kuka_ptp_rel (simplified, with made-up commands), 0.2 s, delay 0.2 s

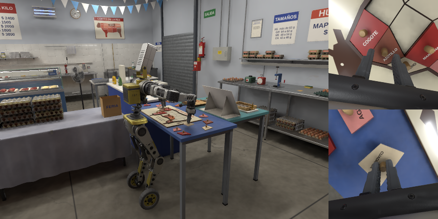R joints 78 93 -93 121 -91 83 -131, 284 -390 55, -13 5 -99, 35 94 0, 12. L joints 80 53 -93 129 -104 78 20, 343 151 61, 8 -11 -99, -84 -54 -1, 34. Torso joints 425. Base. Camera -659 -1717 629, 46 85 -27, 88 -48 -2

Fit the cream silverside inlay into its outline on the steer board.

R: PTP_REL {A1 -0.82, A2 -5.14, A3 1.02, A4 5.33, A5 -0.60, A6 -0.76, A7 15.73}
R: GRIP(0.4)
L: PTP_REL {A1 0.06, A2 5.95, A3 0.57, A4 -3.66, A5 1.95, A6 0.69, A7 -10.25}
